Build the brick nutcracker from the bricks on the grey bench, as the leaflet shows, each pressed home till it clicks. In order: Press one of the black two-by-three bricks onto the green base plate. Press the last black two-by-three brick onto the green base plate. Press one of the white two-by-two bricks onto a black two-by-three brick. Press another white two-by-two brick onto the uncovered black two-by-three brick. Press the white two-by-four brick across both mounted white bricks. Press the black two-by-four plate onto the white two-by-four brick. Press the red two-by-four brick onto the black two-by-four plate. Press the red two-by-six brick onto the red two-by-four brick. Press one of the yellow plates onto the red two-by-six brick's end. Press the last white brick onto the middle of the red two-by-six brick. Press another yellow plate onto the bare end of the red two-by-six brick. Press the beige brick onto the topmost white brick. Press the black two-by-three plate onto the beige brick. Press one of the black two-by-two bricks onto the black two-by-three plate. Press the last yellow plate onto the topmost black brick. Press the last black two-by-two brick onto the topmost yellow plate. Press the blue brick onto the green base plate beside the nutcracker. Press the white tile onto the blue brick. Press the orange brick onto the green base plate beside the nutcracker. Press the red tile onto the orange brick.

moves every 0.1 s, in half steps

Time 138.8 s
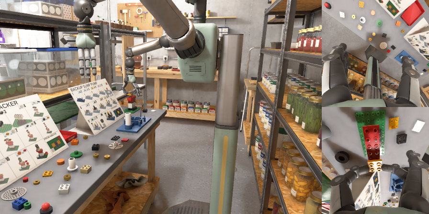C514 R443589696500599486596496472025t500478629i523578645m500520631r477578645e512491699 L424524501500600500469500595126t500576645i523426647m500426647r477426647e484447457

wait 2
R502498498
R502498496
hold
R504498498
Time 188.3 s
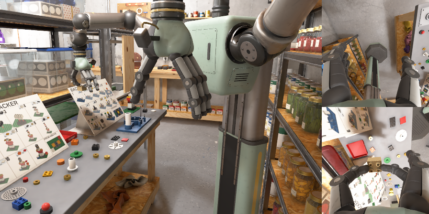C514 R404549546499600501589501454025t500477629i523578645m500519631r477578645e460466591 L503524362500600501416499554126t500576645i523426647m500426647r477426647e578447366

B502477465
B502469452
B503462442
B504457434
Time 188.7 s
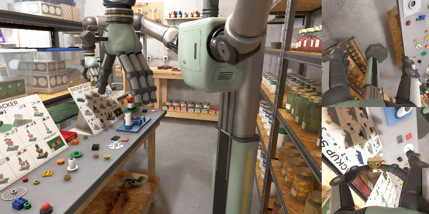C514 R405550579500600500582501443025t500477629i523578645m500519631r477578645e468467616 L479524383500600501423499564126t500576645i523426647m500426647r477426647e553447378

B503454431
B503453428
R506496500500500500500 B503455431
B503458434
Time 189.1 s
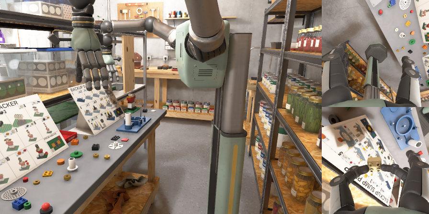C514 R419550637500600500566500425025t500477629i523578645m500519631r477578645e486466654 L444524429500600500441500581126t500576645i523426647m500426647r477426647e519447402

B503463443
B503470453
B502477465
B501487480
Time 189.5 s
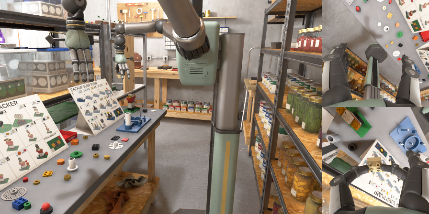C514 R432551667500600500556500417025t500477629i523578645m500519631r477578645e503466676 L430523458500600500452500588126t500576645i523426647m500426647r477426647e498447423

hold
hold
hold
hold
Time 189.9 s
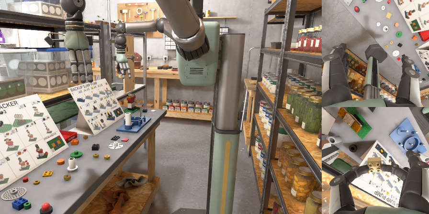C514 R433549665500600501556501417025t500477629i523578645m500519631r477578645e505466678 L430524456500600501452499588126t500576645i523426647m500426647r477426647e497447424

R502502506
hold
hold
hold
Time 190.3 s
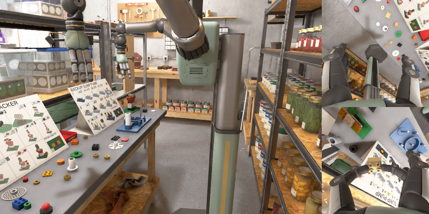C514 R433550667500600500555500417025t500477629i523578645m500519631r477578645e505466678 L430523458500600500452500588126t500576645i523426647m500426647r477426647e497447425

hold
R505504508500504500500
R510512523500510500500
R513522537500518500500
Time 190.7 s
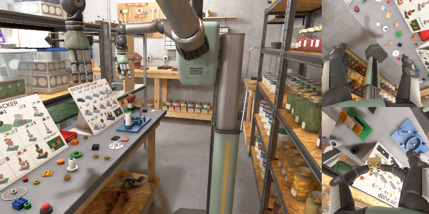C514 R434552670500600500551500414025t500477629i523578645m500519631r477578645e505468679 L430524457500600501452500588126t500576645i523426647m500426647r477426647e497447425

R515528549500528500500
R520536561500538500500
R523540567500546500500
R523542569500550500500
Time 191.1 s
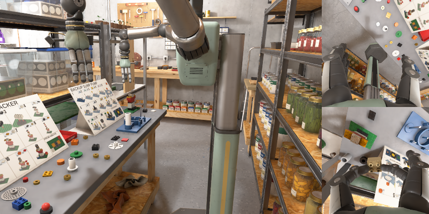C514 R437559681501600500527499404025t500477629i523578645m500519631r477578645e509473682 L430524457500600500452500588126t500576645i523426647m500426647r477426647e497447425

R521542569502552500500
R521542565502550500500
R520542561500546500500e500518504
R518540553500538502500
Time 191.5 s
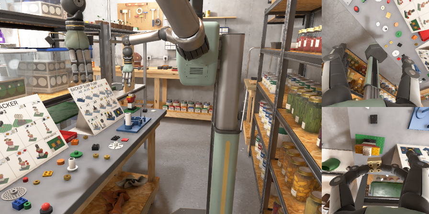C514 R441570698501600499486499401025t500477629i523578645m500519631r477578645e510479684 L430524457500600500452500588126t500576645i523426647m500426647r477426647e497447425

R515536543502530502500
R510532529502522500500
R505530516500514500500
R504524504
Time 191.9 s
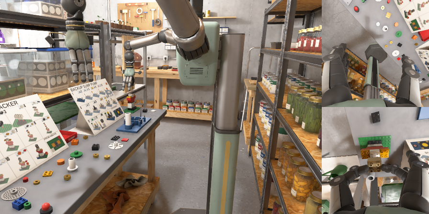C514 R443578704501600499471500404025t500477629i523578645m500519631r477578645e510482685 L430524457500600500452500588126t500576645i523426647m500426647r477426647e497447425

R504514500e494514500
R502506498e496512500
hold
R502498498
R502498498
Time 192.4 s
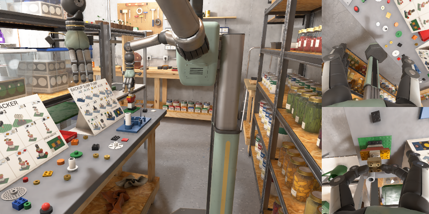C514 R443580704501600499471500404025t500477629i523578645m500519631r477578645e510485685 L430524457500600500452500588126t500576645i523426647m500426647r477426647e497447425

hold
hold
hold
hold
hold
R502496500
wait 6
R506504496500502500500t500511494m500484493
R508512495t500512493
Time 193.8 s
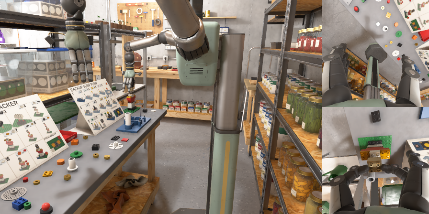C514 R443580704501600499471500404025t500477629i523578645m500519631r477578645e510485685 L430524457500600500452500588126t500576645i523426647m500426647r477426647e497447425

R506518496m500483492
R504522498
R504518498t500511494m500484492
R502514498t500512494m500482491
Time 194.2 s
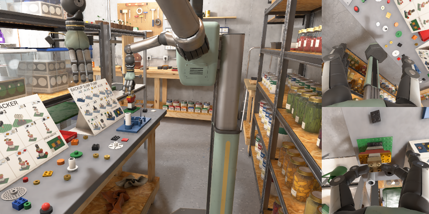C514 R444585703501600499471500404025t500477629i523578645m500520632r477578645e510487685 L430524457500600500452500588126t500576645i523426647m500426647r477426647e497447425

R502510500t500513493m500481490
R504508500
R504512500
R506518502500500498500
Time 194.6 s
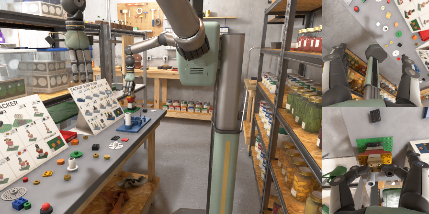C514 R444587703501600500471500404025t500477629i523578645m500520631r477578645e509487685 L430524457500600500452500588126t500576645i523426647m500426647r477426647e497447425

R506520504
R508522503e496518500
R508522503t500513494m500480490
hold
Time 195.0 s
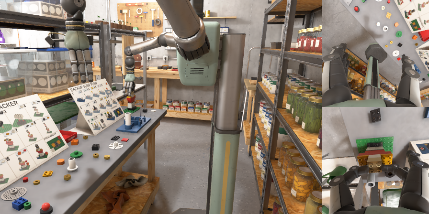C514 R443587704501600500471500404026t500477628i523578645m500520629r477578645e509489685 L430524457500600501452499588126t500576645i523426647m500426647r477426647e496447425

hold
hold
hold
hold
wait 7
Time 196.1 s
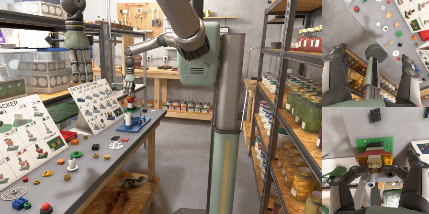C514 R443588704501600500471500404025t500477628i523578645m500520629r477578645e509489685 L430524457500600501452499588126t500576645i523426647m500426647r477426647e496447425

R506502500t500511496m500482493
R504492498500502500500t500505498m500491497
R502492500t500500499m500499500
R504492500t500500499m500501499
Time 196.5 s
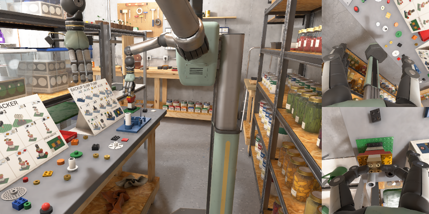C514 R443587704501600500470500405025t500476629i523578645m500519630r477578645e510489686 L430524458500600500452500588126t500576645i523426647m500426647r477426647e497447425

Rt500499499
R502492496m500502499
R502482498t500497500m500503500
R502472496t500494500i500507497m500507501r500507497
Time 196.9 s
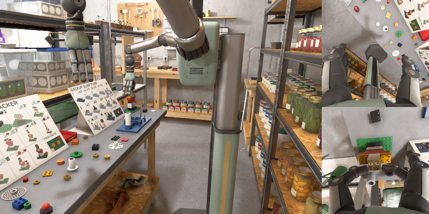C514 R444584703501600500470500405029t500475628i523578645m500522629r477578645e510488686 L430524457500600500452500588126t500576645i523426647m500426647r477426647e497447425

R503468484500496500500t500495500i500516491r500514492
R500470468500494500500t500500501i500519489m500502501r500518489
R500482442500490500500t500499501m500502501r500516489
R498494420500484500500i500510492r500511492
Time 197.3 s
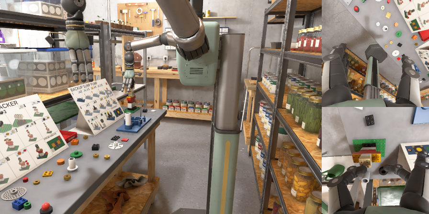C514 R443580694501600500476500403036t500472629i523597634m500526630r477598634e513487686 L430523457500600500452500588126t500576645i523426647m500426647r477426647e497447425

R499502404500478500500i500506495r500506495
R497506394500474500500i500505496r500503497e483492493
R496508382498470500500r500502498e475490490
R497506378498468500500r500502498e467492486
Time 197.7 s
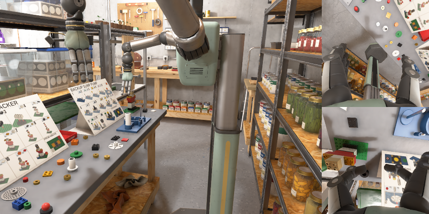C514 R443581670501600500497500400038t500471629i523602630m500527630r477600632e511485686 L430524457500600500452500588126t500576645i523426647m500426647r477426647e497447425

R497508376498464500500r500504497e457494481
R497510376498462500500e448490476
R497512374498460500500i500501499r500502498
R495512378498460500500
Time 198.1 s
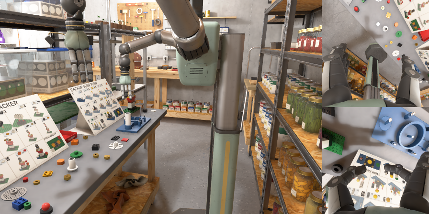C514 R442584642501600500526500404038t500471629i523602630m500527630r477603629e500484680 L430524457500600500452500588126t500576645i523426647m500426647r477426647e497447425

R495512376498458500500
R497512378498458498500
R497512378498458498500e424492439
R495514378498458500500
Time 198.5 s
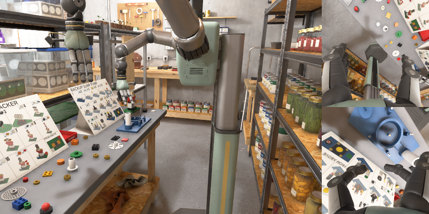C514 R441587615502600500556499417038t500471629i523601630m500527630r477603629e484483669 L430524457500600500452500588126t500576645i523426647m500426647r477426647e497447425

R495514378498460500500
R497516378498460500500
R497520378498460500500e431508409
R496522380498462500500e437510402
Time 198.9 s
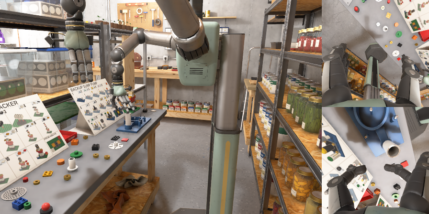C514 R440591588502600499578498438038t500471629i523601630m500527630r477603629e468484650 L430524457500600500452500588126t500576645i523426647m500426647r477426647e497447425

R496524386498466500500e447518403
R498530390498468500500e455524401
R497536400498472500500e463530402
R498540412500476500500e470532412
